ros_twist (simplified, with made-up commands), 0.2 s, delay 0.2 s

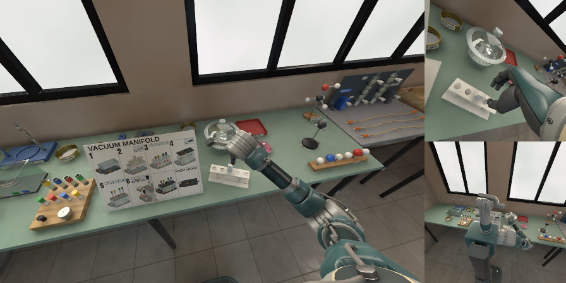R 527 -199 157, -1 1 -100, 91 -41 -1, 28, tips 15 25 124, 24 68 126, 6 68 125, -10 41 66, -22 39 60. Base. Head -12 46. Camera 132 -21 703, 68 -14 -72, -21 -98 0

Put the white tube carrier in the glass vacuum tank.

twist: {linear: {x: 0.002, y: 0.007, z: -0.043}, angular: {x: 0.00, y: 0.00, z: 0.00}}
gripper: {position: 0.028}
thumb: {thumb_x: 0.000, thumb_y: 0.000, thumb_z: 0.000}
index: {index_x: 0.000, index_y: 0.000, index_z: 0.000}
middle: {middle_x: 0.000, middle_y: 0.000, middle_z: 0.000}
ring: {ring_x: 0.000, ring_y: 0.000, ring_z: 0.000}
little: {little_x: 0.000, little_y: 0.000, little_z: 0.000}
cmd_vel: {linear: {x: 0.000, y: 0.000}, angular: {z: 0.00}}
head: {pan: 0.00, tilt: 0.00}
